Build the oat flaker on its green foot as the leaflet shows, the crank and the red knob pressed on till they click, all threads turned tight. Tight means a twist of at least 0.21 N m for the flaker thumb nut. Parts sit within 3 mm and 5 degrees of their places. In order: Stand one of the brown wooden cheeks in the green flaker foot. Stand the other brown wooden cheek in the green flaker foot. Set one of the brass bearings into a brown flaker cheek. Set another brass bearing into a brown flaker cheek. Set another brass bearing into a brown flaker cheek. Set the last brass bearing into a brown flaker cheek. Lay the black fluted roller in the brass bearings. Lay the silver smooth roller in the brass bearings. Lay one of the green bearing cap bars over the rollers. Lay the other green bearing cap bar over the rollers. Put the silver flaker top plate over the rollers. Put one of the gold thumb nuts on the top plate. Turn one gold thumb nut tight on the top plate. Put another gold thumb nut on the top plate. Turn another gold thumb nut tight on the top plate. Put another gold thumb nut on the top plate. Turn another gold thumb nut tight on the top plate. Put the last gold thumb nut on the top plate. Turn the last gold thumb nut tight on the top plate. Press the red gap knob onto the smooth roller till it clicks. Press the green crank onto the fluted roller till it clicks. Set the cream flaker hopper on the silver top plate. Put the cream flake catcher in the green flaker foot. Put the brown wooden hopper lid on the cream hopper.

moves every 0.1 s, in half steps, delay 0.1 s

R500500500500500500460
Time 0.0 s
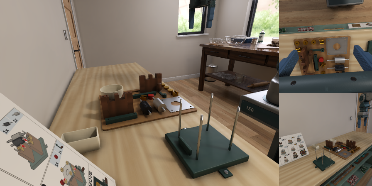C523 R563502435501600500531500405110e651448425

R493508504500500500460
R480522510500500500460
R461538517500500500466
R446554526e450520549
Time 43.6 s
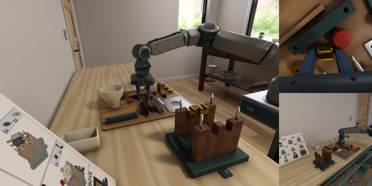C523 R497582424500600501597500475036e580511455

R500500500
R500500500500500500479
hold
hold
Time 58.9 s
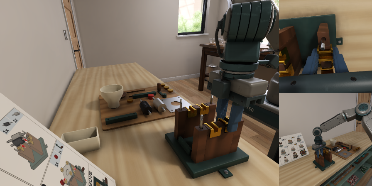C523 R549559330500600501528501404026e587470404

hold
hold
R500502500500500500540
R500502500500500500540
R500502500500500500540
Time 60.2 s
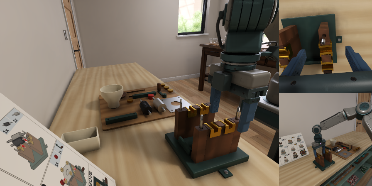C523 R548549331499600501528501404078e590467405

R460440557
R440464583
R429482599
R425498604
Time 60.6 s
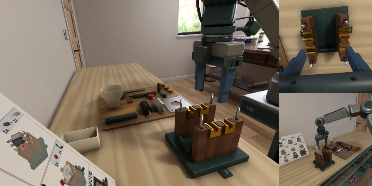C523 R537540346500600500528501404078e592467414

R425514604
R427528603
R427538600e482530539
R429544599
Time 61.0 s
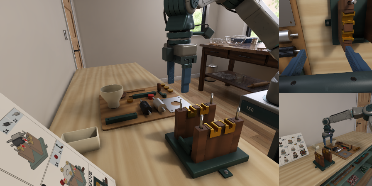C523 R521545368500600500528500404078e588473424

R429548599501500502500
R431548595
R434544591
R444536578
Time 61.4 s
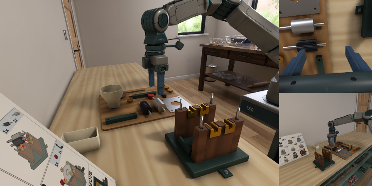C523 R506555388500600501528501404078e582482431

R460526557
R477516532
R491506512
hold
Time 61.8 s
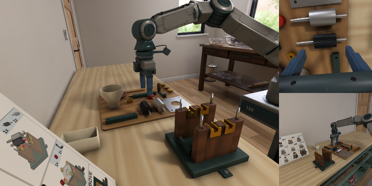C523 R500559396500600501528501404078e580487434

hold
hold
hold
R496524498500498500500
R493550497
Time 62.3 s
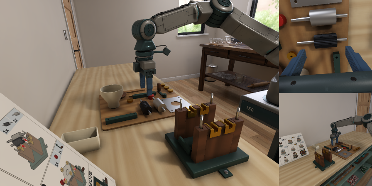C523 R500560396499600501529501404078e579488433

R493568497
R496566498
R499554498
R500538500
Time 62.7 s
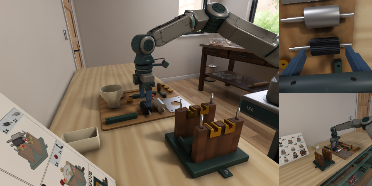C523 R499573395500600501529501404078e576494434

R500520500
hold
R500500500
hold
R501500502500500500473
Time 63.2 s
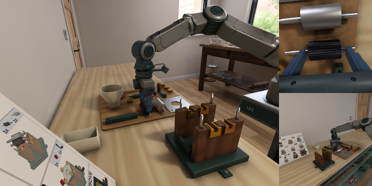C523 R499576395500600501529501404078e575495435

hold
hold
hold
hold
hold
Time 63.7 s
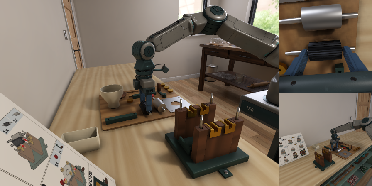C523 R499576395500600501529501404061e575495435

R499496498
R501476497
R503448493
R516412483e526450484
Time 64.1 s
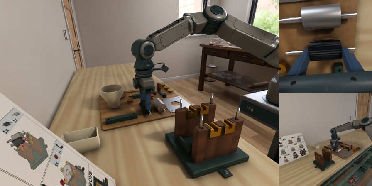C523 R499572395500600501529501404062e576493434

R530386465
R545380447
R556390434
R565406421
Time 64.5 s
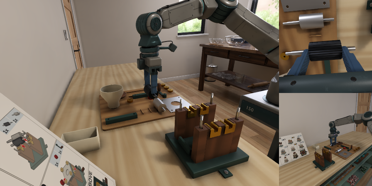C523 R506552387499600501529501404062e582483431

R573418412
R579434406
R584446403
R586462399
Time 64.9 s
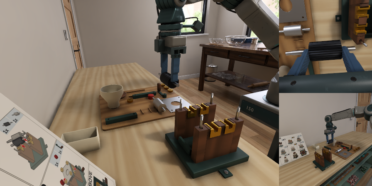C523 R524535366499600501529501404062e592469422

R585478397e530464454
R579510403
R572538414
R553546440
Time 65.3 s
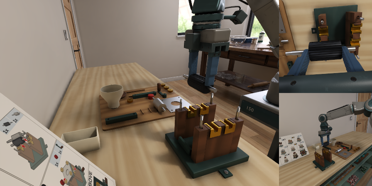C523 R541537346499600501529501404062e596463414

R530538465
R512522486
hold
hold
